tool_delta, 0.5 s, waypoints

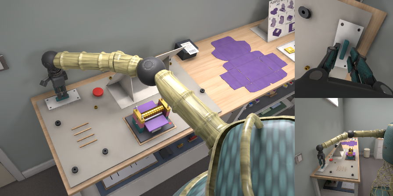R -362 1019 821, 0 100 0, -51 0 86, 32. Base. Camera 1097, 8 78 62, 100 -10 0

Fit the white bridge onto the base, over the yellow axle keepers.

R500500530 B500500500
